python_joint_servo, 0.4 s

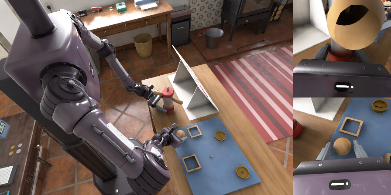R joints 48 49 -121 93 30 -26 -105, 445 -177 816, 69 29 -67, 38 -92 0, 61. L joints 27 30 -98 60 37 22 -125, 457 33 811, 60 -76 -24, -79 -62 0, 70. Torso joints 878. Base. Camera 237 -579 1703, 10 63 -77, 94 -30 -13
right.servo_j([0.837, 0.859, -2.116, 1.616, 0.523, -0.461, -1.838])
right.gripper.move(0.061)
left.servo_j([0.465, 0.515, -1.715, 1.056, 0.644, 0.380, -2.187])
left.gripper.move(0.070)
torso.move(0.878)
base.move(0.000, 0.000, 0.000)

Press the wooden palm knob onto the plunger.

right.servo_j([0.837, 0.847, -2.110, 1.599, 0.509, -0.466, -1.830])
right.gripper.move(0.036)
left.servo_j([0.468, 0.515, -1.718, 1.057, 0.638, 0.374, -2.188])
left.gripper.move(0.060)
